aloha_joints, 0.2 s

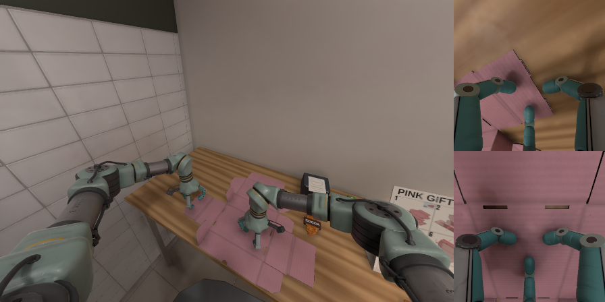R joints 80 1 -106 80 -122 86 94, 474 66 801, 0 1 -100, -79 61 0, 46, tips 0 -31 132, 27 16 131, -26 16 132. L joints 72 54 -88 78 -115 86 80, 519 382 808, -2 -13 -99, 13 98 -14, 46, tips 0 31 132, 27 -16 133, -27 -16 133. Torso joints 370. Base. Camera 108 37 1427, 79 32 -53, 38 -93 0
[1.254, 0.951, -1.544, 1.368, -2.014, 1.509, 1.398, 0.33, 0.000, 0.031, 0.132, 0.027, -0.016, 0.133, -0.027, -0.016, 0.133, 1.404, 0.016, -1.845, 1.390, -2.133, 1.501, 1.635, 0.32, 0.000, -0.031, 0.132, 0.027, 0.016, 0.131, -0.026, 0.016, 0.132, 0.370, 0.000, 0.000, 0.000]

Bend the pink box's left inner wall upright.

[1.245, 0.937, -1.543, 1.379, -2.022, 1.502, 1.426, 0.33, 0.000, 0.032, 0.133, 0.027, -0.016, 0.132, -0.027, -0.016, 0.132, 1.383, 0.010, -1.854, 1.364, -2.138, 1.487, 1.626, 0.33, 0.000, -0.031, 0.133, 0.027, 0.016, 0.133, -0.027, 0.016, 0.133, 0.369, 0.000, 0.000, 0.000]
